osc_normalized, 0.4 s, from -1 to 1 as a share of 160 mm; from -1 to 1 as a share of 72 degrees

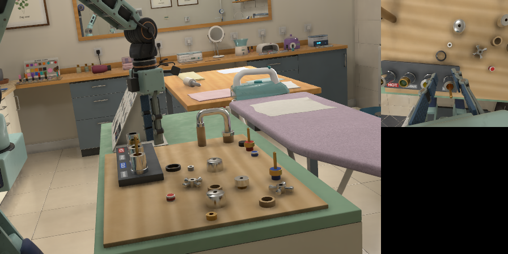R 461 37 124, 0 1 -100, 33 -95 -1, 43. Base. Camera 365 -1171 436, 16 96 -24, 98 -19 -10

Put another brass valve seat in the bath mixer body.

[0.131, -0.586, -0.033, 0.000, 0.000, 0.000, 0.38, 0.000, 0.000, 0.000]
